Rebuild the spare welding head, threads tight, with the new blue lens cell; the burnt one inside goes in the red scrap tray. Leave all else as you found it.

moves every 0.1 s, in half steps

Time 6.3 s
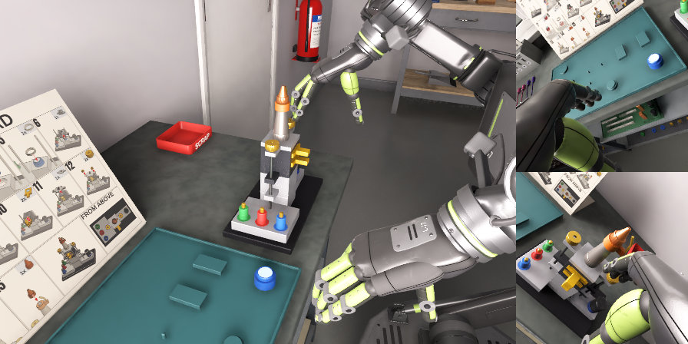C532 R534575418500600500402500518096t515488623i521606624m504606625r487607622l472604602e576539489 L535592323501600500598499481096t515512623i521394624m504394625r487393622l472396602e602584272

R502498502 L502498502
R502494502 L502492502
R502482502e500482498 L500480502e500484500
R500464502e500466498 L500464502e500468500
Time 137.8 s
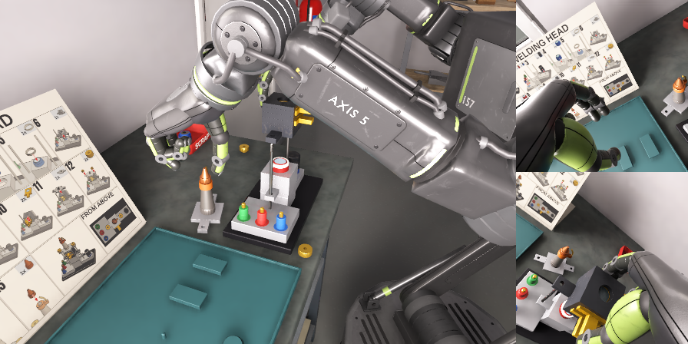C532 R516567414500600499407500536081t517499625i523595626m506595625r490543556l478542551e548512482 L480567363507599516593500462044t515483624i524424625m506424626r490459566l479461559e564553326

R499502504
R499504504502502501500
R501504503
R502504501t504567480
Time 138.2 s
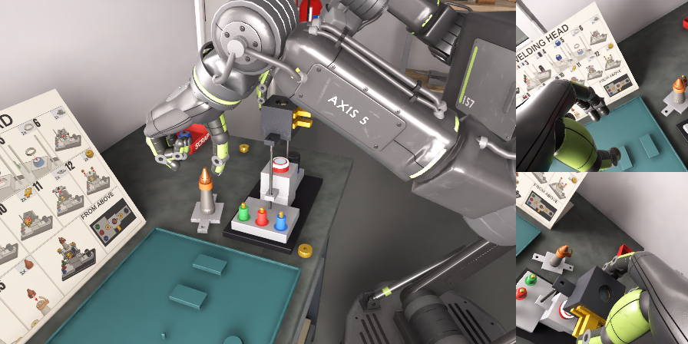C532 R516568415500600500407500538081t516499625i523595626m506595625r490543556l478542551e548512482 L480567363507599516593500462044t515483624i524424625m506424626r490459566l479461559e564553326

R504504501500500500500
R504506501t504567480
R502508501m500465493
R500508500
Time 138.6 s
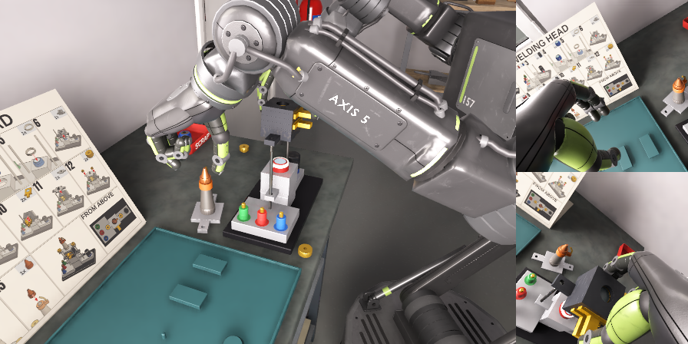C532 R516569415500600500408500538081t514500625i522595626m505595625r490543556l478542551e547513482 L480567363507599516593500462044t515483624i524424625m506424626r490459566l479461559e564553326

hold
hold
hold
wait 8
R503492499t507567480
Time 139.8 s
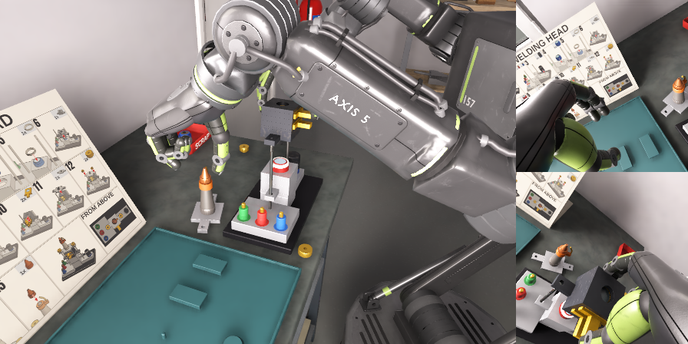C532 R516569415500600499408500538081t513499625i523595626m506595625r490543556l478542551e547513482 L480567363507599516593500462044t515483624i524424625m506424626r490459566l479461559e564553326

R503484497
R503482499
R506486502i498462497
Rt506566481
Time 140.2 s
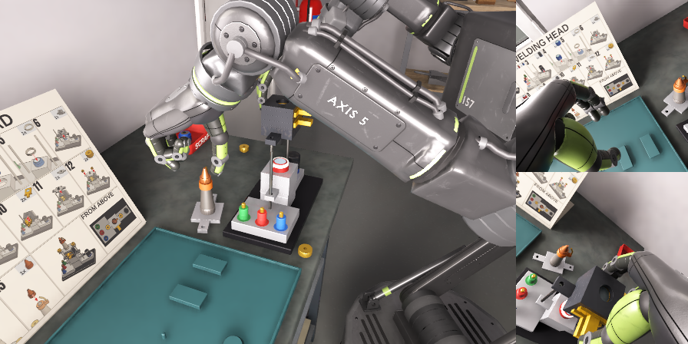C532 R516568414501600500407501538080t515500624i523595626m507595625r490543556l478542551e548512482 L480567363507599516593500462044t515483624i524424625m506424626r490459566l479461559e564553326

hold
hold
Ri498463497
Rt506568480m499466493
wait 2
Ri497463497
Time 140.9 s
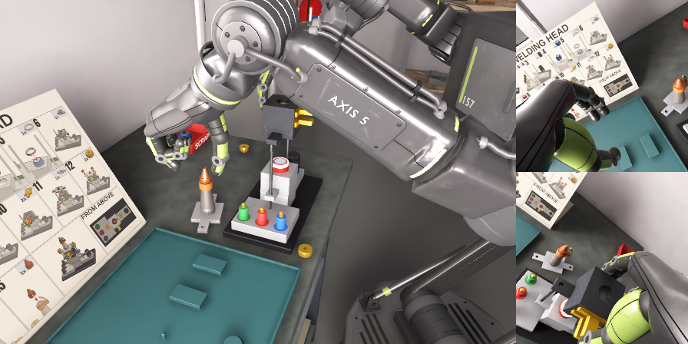C532 R516568415500600500407501538081t514499625i524594626m507595626r490543556l478542551e548512482 L480567363507599516593500462044t515483624i524424625m506424626r490459566l479461559e564553326

Rt507568480
hold
hold
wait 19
R500496500
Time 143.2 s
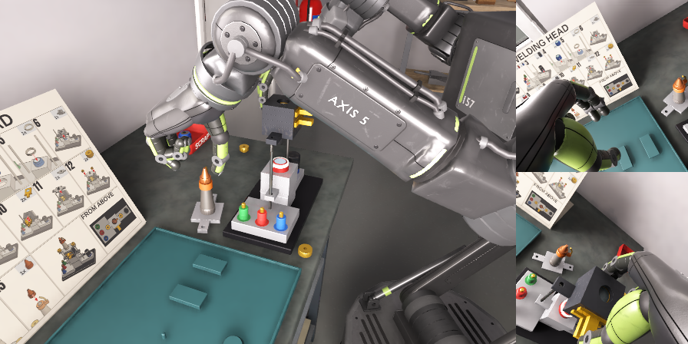C532 R516568414500600500407501538081t515499625i523594626m506595626r490543556l478542551e548512482 L480567363507599516593500462044t515483624i524424625m506424626r490459566l479461559e564553326

R498496499502498501500
R499498502
R501500503500500500500
R502504501
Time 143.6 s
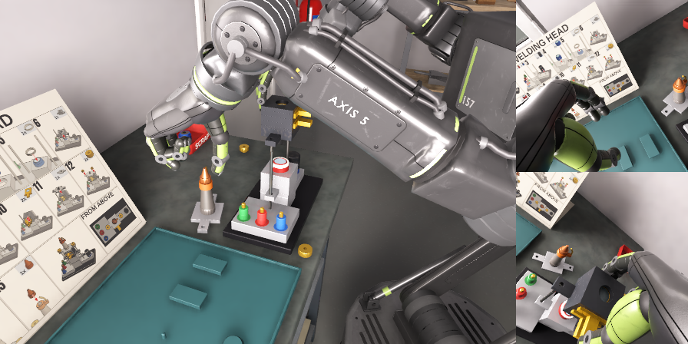C532 R515568414501600500407500537081t515499625i523594626m506595626r490543556l478542551e547513481 L480567363507599516593500462044t515483624i524424625m506424626r490459566l479461559e564553326

R502504501t507567480e501498496
R504504501
R504502501
R501500503
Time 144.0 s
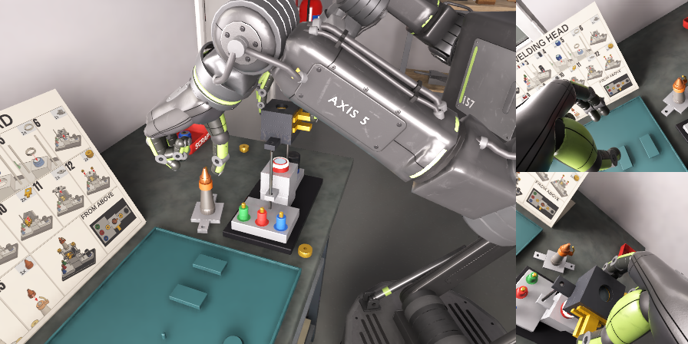C532 R516570414501600500407501537080t516500624i523595626m506595625r490543556l478542551e547513481 L480567363507599516593500462044t515483624i524424625m506424626r490459566l479461559e564553326

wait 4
Rt505567481
hold
hold
Rt505567481
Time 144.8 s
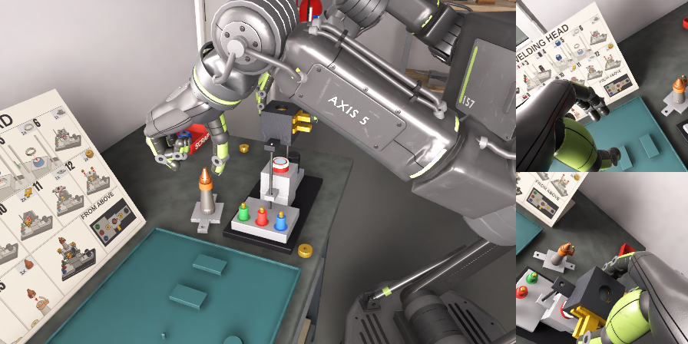C532 R515571414501600500407501537081t516499625i523595626m506595626r490543556l478542551e547513481 L480567363507599516593500462044t515483624i524424625m506424626r490459566l479461559e564553326

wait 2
Rt505567480
R503496503
R503498503500498500500
R503502503t504567481
R503504503499498502500
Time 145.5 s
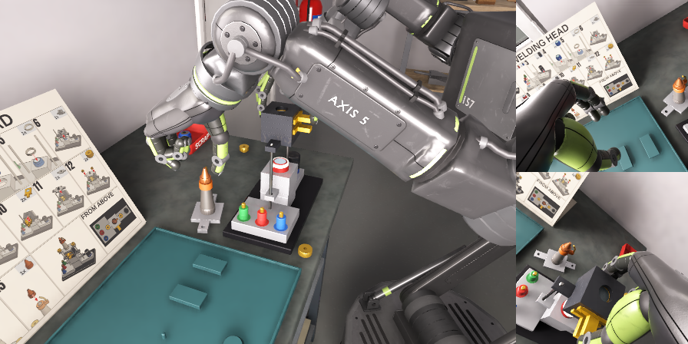C532 R516572414501600500407501536080t515499624i523595626m506595626r490543556l478542551e547513481 L480567363507599516593500462044t515483624i524424625m506424626r490459566l479461559e564553326

R503504503
R501504503
R502504501
hold
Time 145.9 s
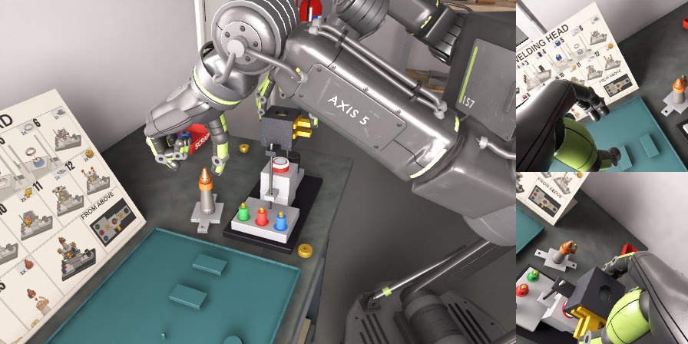C532 R516574414501600500407500536081t514499624i523594626m506595626r490543556l478542551e547514482 L480567363507599516593500462044t515483624i524424625m506424626r490459566l479461559e564553326

hold
hold
hold
R501494503
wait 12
R503498503
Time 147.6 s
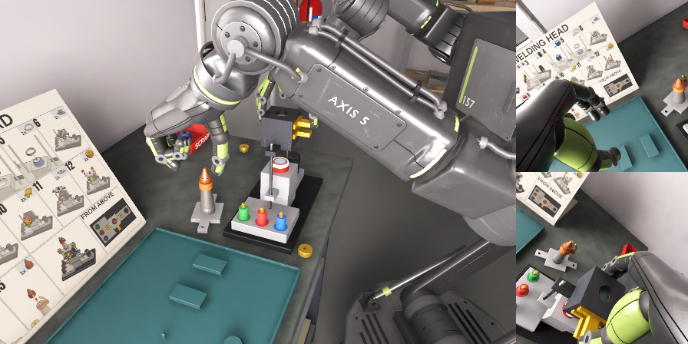C532 R515574415500600500407500536081t514499624i523594626m506595626r490543556l478542551e547514482 L480567363507599516593500462044t515483624i524424625m506424626r490459566l479461559e564553326

R502514501
R502532501500502500500
R502542501
R501540503
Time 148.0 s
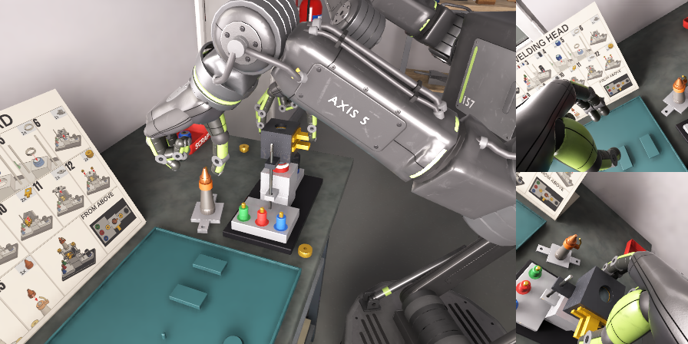C532 R515582414501600500407501537081t514499624i523594626m506595626r490543556l478542551e545517481 L480567363507599516593500462044t515483624i524424625m506424626r490459566l479461559e564553326

R501526503
R504512501
R504504501
R501502503
